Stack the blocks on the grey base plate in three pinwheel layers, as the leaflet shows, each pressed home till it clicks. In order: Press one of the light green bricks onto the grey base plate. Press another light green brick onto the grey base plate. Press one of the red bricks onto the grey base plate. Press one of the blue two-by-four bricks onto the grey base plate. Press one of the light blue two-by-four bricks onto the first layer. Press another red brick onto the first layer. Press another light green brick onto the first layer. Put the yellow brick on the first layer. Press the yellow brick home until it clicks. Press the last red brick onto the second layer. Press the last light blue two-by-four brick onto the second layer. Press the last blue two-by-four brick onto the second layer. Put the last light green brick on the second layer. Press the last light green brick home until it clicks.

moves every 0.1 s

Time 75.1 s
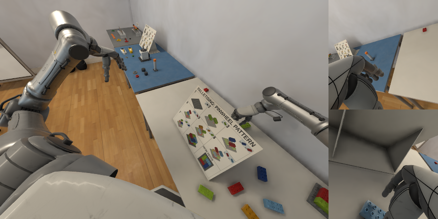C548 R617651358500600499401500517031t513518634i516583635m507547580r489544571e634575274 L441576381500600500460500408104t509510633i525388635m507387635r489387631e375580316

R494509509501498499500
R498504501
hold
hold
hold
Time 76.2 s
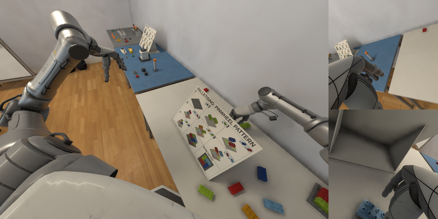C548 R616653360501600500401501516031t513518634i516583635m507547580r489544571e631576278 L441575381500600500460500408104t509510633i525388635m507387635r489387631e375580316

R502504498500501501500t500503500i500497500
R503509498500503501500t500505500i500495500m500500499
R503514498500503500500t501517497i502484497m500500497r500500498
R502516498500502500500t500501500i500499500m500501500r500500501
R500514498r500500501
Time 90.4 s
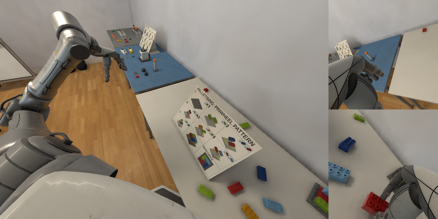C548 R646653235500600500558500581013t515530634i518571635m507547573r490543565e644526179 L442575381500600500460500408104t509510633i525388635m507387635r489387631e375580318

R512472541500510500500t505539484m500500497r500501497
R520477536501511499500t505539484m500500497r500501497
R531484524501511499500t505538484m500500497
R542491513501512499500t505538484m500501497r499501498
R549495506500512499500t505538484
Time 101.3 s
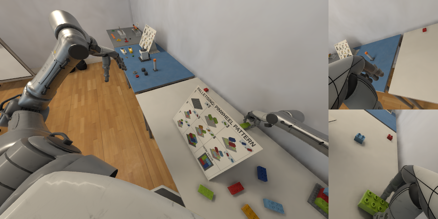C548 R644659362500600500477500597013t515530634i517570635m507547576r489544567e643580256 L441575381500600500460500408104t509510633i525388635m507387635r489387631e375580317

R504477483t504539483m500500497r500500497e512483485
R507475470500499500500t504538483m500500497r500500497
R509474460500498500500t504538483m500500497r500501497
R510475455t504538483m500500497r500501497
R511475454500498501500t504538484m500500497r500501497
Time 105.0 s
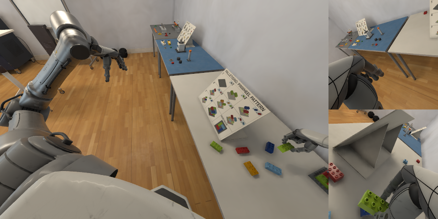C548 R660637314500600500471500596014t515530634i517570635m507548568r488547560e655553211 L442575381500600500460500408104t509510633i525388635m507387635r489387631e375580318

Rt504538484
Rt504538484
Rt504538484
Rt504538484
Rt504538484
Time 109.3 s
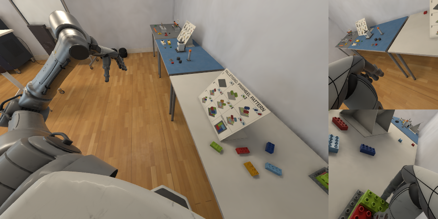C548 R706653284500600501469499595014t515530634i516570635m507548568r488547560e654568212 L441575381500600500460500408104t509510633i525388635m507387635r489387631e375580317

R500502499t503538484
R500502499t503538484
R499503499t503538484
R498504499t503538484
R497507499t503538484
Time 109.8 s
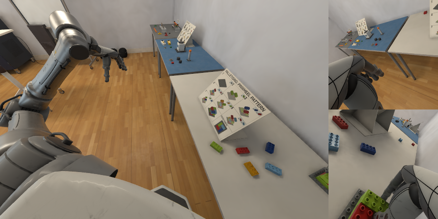C548 R706654284500600501469499595014t515530634i516570635m507548568r488547560e654569213 L441575381500600500460500408104t509510633i525388635m507387635r489387631e375580317

R497511498t503538484
R496513498t503538484
R495515498t504538484
Rt504538484
Rt504539484
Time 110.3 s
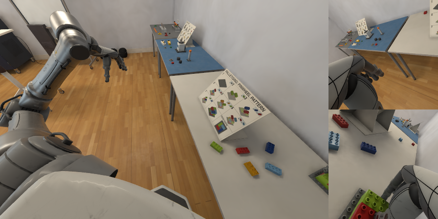C548 R706656284501600502469499595014t515529634i516570635m507548568r488547560e654571213 L442576381500600500460500408104t509510633i525388635m507387635r489387631e376580318

Rt504539484
Rt504539484
R497509498t502524493i504476492
R498503498t500504499i500496499
R499499499t500499500i500501500
hold
R499499499
Rt500500499i500501500
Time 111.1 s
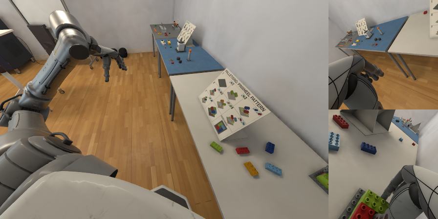C548 R706655284500600501469499595018t515527634i516573635m507548568r488547560e653570212 L441575381500600500460500408104t509510633i525388635m507387635r489387631e375580317

R499498499t499497500i500503500
R499498499t499493500i500508500m500499505r500498504
R499494499t498491500i500511500m500498508r501497507
R498486499500501500500i500507500m500498508r501497507e503490498
R494479502500503500500t499497500m499500507r500499506e502481490
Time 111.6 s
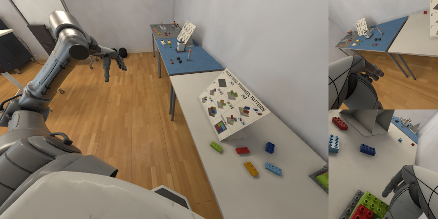C548 R705652284500600501470499595031t513518634i516583635m507546576r489544567e654568211 L441575381500600500460500408104t509510633i525388635m507387635r489387631e375580317

R484475507500508499500r500499504e502472480
R473479513499514498500m500501503r500500503e501466477
R465487521499518499500e500467484
R462496527500519500500m500500501r500500501
R464499528501518500500
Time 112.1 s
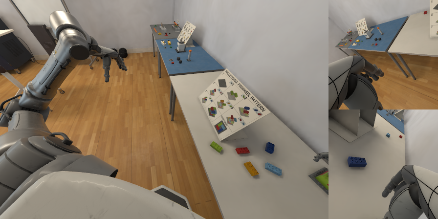C548 R691646293501600499496501600031t513518634i516583635m507547580r489543571e655553203 L442575381500600500460500408104t509510633i525388635m507387635r489387631e375580317

R467500526501516500500
R467499525501516500500
R466499525502516500500
R464500525502516500500
R464500527501518500500
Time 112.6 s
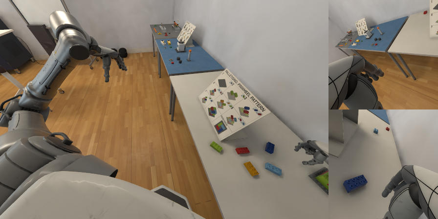C548 R674646306501600499524501597031t513518634i516583635m507547580r489543571e655554204 L441575381500600500460500408104t509510633i525388635m507387635r489387631e375580317

R463500529501520500500
R462499529501521500500
R462500526501520500500
R462500522501520500500
R462502512500520500500
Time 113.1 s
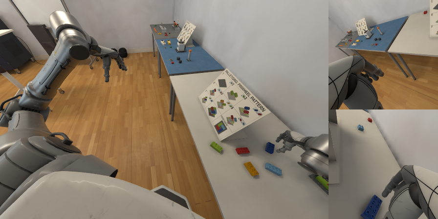C548 R655646319500600500557500582031t513518634i516583635m507547580r489543571e653571211 L441576381500600500460500408104t509510633i525388635m507387635r489387631e375580317

R462503494500520500500e495524511
R463506476500520499500e496517499
R463507466500520500500
R464508464499520500500
R464508464499520500500
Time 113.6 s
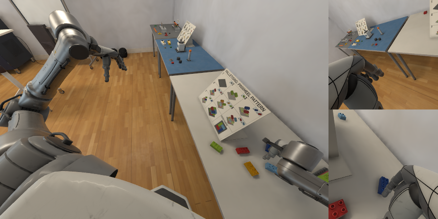C548 R638648309500600501580499559031t513518634i516583635m507547580r489543571e651581211 L441575381500600500460500408104t509510633i525388635m507387635r489387631e375580317

R464509464499520500500
R463509464498520501500e489528502
R467509467498518501500e488527504
R476508476498513500500e490522504
R486508485498508500500
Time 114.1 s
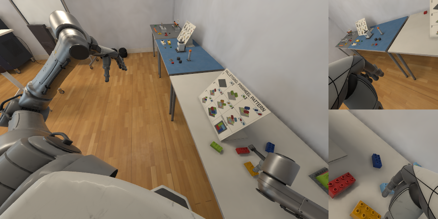C548 R621652292500600502595499530031t513518634i516583635m507547580r489543571e646595210 L442575381500600500460500408104t509510633i525388635m507387635r489387631e375580317

R494505493
R499503497
hold
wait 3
R500500498
hold
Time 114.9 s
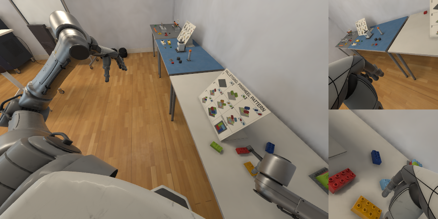C548 R620653291500600500596500528031t513518634i516583635m507547580r489543571e645596210 L442575381500600500460500408104t509510633i525388635m507387635r489387631e375580317

hold
hold
R499504500500501500500t500502500i500497500
R497509502500502500500t500504500i500496500
R496514502500503500500t501516497i502484497m500500498r500500498
R498516501t500502500i500498500m500500501r500500501
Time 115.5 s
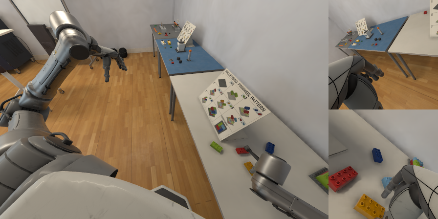C548 R619657292500600500597500526023t514523634i517577635m507547579r489543571e643599211 L442575381500600500460500408104t509510633i525388635m507387635r489387631e375580317

R499515500t500507499i501493499m500501500r500500499
R500510499t499494501i499507501m500500501r500500501
R500505499
Rm500500501
hold
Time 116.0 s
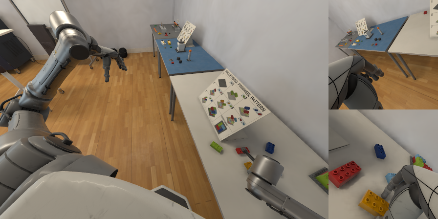C548 R619662292500600500597500526025t514522634i516579635m507547580r489543571e642602211 L442575381500600500460500408104t509510633i525388635m507387635r489387631e375580317

hold
Rt500502500i500499500
Rt501505500i500496500
Rt502509500i500492500
Rt502510500i500490500
Rt501509500i500489500
Rt500504499i501495499
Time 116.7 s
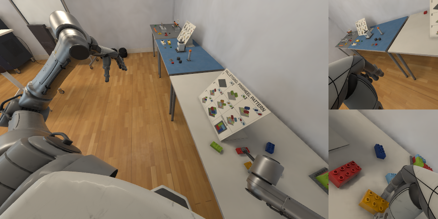C548 R619661292500600500597500526015t515529634i516573636m507547580r489543571e642602211 L442575381500600500460500408104t509510633i525388635m507387635r489387631e375580317

Rt501518494i503481493m500500497r500500498
Rt503532487i505468486r500500497
R500498499t504537484i506465484m500500496r500500497
R501492498500501500500t504537484i502465484m500500497r500500497
R504485495500503500500t505536485m500500497r500500497e505492500
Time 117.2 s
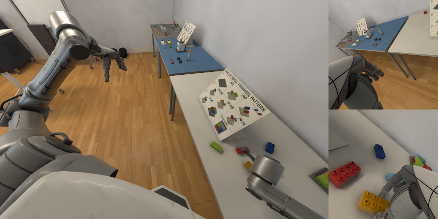C548 R619660292500600500597500525013t515531634i519572635m507547576r489543568e642602211 L442575381500600500460500408104t509510633i525388635m507387635r489387631e375580317

R515480487500508500500t505536484m500500497r500500497e508485493
R527479479500513500500t505537484m500500497r500501497e509481484
R534481473500517500500t505537484m500500497r500501497e509478477
R537482470500518500500t505536484m500500497r500501497e508476476
R539483469500519500500t505536484m500500497r500501497e507475475
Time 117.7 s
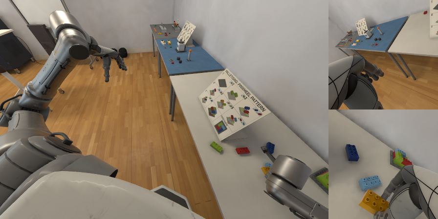C548 R632651282500600500600500502013t515531634i516572635m507547571r489544563e646591202 L441575381500600500460500408104t509510633i525388635m507387635r489387631e375580317

R539484470500520499500t505536484m500500497e506475477
R540486473500520499500t505536484m500501498r500501499e505475481
R541488476499519499500t505536484m500501498r500502499
R544492482499519500500t505536484
R546495487500520500500t505536484
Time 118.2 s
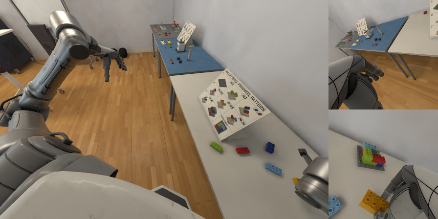C548 R653645269500600500595500468013t515531634i516572635m507548568r489547560e648579192 L442575381500600500460500408104t509510633i525388635m507387635r489387631e375580317

R547498490500520500500t504536484
R545498489499519499500t504536484e502496504
R543498488499519499500t504536484e502497504
R541498488500520499500t504536484e502498506
R541498492500520499500t504536484
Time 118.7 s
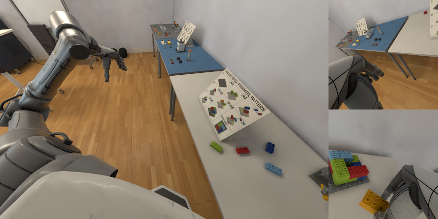C548 R676644264499600500578501437013t515531633i516572635m507548568r489547560e649577193 L442575381500600500460500408104t509510633i525388635m507387635r489387631e375580317

R542498497500519499500t504536484
R544499503500519499500t504536485
R546499508500519499500t504536485
R546499511500519499500t504536484
R545499511500519499500t504536484
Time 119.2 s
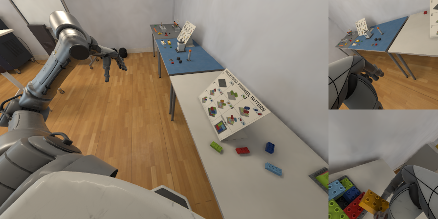C548 R699644266499600501552501415013t515531633i516571635m507548568r489547560e650582207 L441575381500600500460500408104t509510633i525388635m507387635r489387631e375580317

R542501510500518499500t504536484
R536503509499515498500t504536484
R522506506499509498500t504536484
R510508503500504498500t504536484
Rt504536484
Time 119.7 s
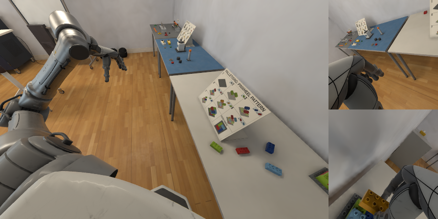C548 R714647269499600500531501405013t515531633i516572635m507548568r489547560e649585226 L441575381500600500460500408104t509510633i525388635m507387635r489387631e375580317

Rt504536484
R499500499t503536484
R499500500500500499500t503536484
Rt503536484
Rt503536484
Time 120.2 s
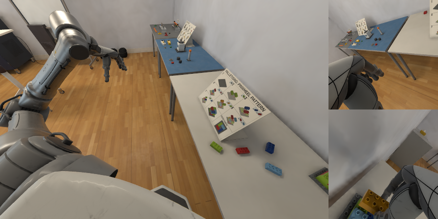C548 R714647269500600500531500405013t515531633i516572635m507548568r489547560e649585226 L441575381500600500460500408104t509510633i525388635m507387635r489387631e375580317

Rt503536484
Rt503536484
Rt503536484
R499498499t503536485
Rt503536485
Rt503536484
Rt503536484
Rt503536484
R499501499t503536485
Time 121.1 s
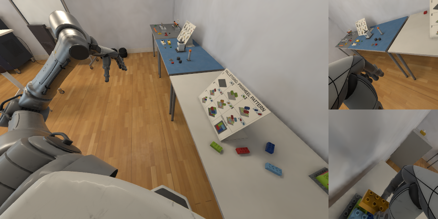C548 R714647269500600500532500405013t515531633i516572635m507548568r489547560e649585226 L441575381500600500460500408104t509510633i525388635m507387635r489387631e375580317

R500505499t503536485
R500508498499501499500t503536484
R500509499t503536484
R499509500t502536485
R498508500t502536485
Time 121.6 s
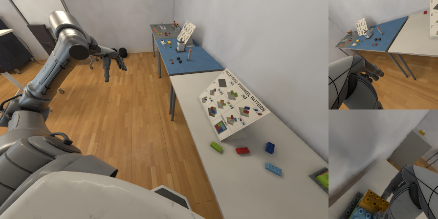C548 R714652269501600499531499405013t515531633i516571635m507548568r489547560e648587228 L441575381500600500460500408104t509510633i525388635m507387635r489387631e375580317

R497507500t502536485
R497504500t502536484
R498503500t502536484
R498502499t502536485
R499502499t502536485e501498502
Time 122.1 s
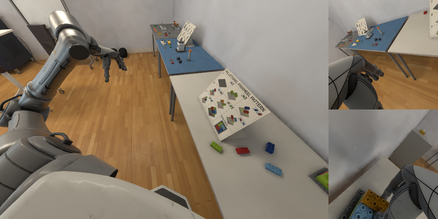C548 R713654270501600499531499405013t515531633i516571635m507548568r489547560e647589228 L441575381500600500460500408104t509510633i525388635m507387635r489387631e375580317

R499503499t502536485e501498503
R500505500t502536485e498501505
R500508500t502536485
R501511500t502536485
R502514500t502536485i507464484
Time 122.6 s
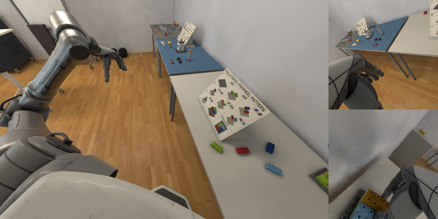C548 R715655270502600499531499405013t515531633i516572635m507548568r489547560e649588230 L442576381500600500460500408104t509510633i525388635m507387635r489387631e376580317

R502514500t504536485
Rt504536485
R502512500t504536485
Rt504536485
Rt504536485
R500509500t502521493i504479493
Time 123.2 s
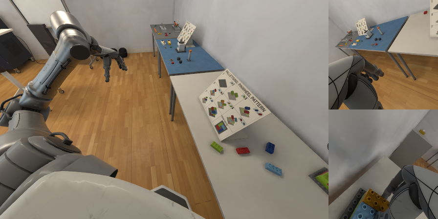C548 R715656270502600499531499405013t515531633i516572635m507548568r489547560e648589231 L442576381500600500460500408104t509510633i525388635m507387635r489387631e376580318

R499503499t500502500i500498500
R499499499t500499500i500501500
R499499499
Rt500499500
Ri500499500
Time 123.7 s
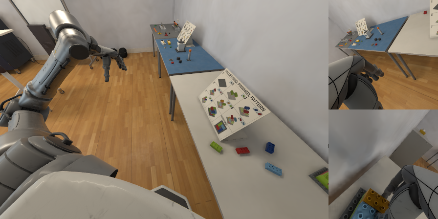C548 R714656270501600499531499405017t515529634i516574635m507548568r489547560e647588229 L441575381500600500460500408104t509510633i525388635m507387635r489387631e375580317

R499498498t499496500i500503500
R499497499t498490500i500509500m500499505r500498505
R499493499m500499506r500497507
R500484498t499495500i500504500m500500506r500497507
R504480492i500499500m500500507r500499506
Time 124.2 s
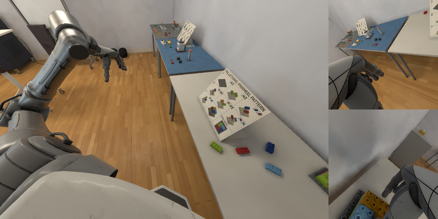C548 R714653269501600499531499405030t513519634i516583635m507547573r489544567e648587227 L441575381500600500460500408104t509510633i525388635m507387635r489387631e375580317

R513486483501500501500t500501500m500500506
R516496479m500499505r500500503
R510505486
R503509495
R500510499
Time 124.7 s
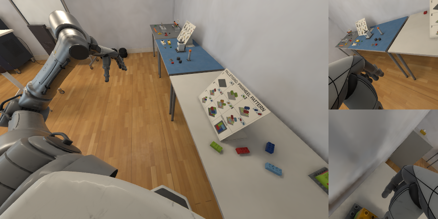C548 R719652263500600500531500405028t514520634i516581635m507547580r489544571e649586225 L441575381500600500460500408104t509510633i525388635m507387635r489387631e375580317

R499508500
R499510499
R499513499
R499515499t500499501
R499515499
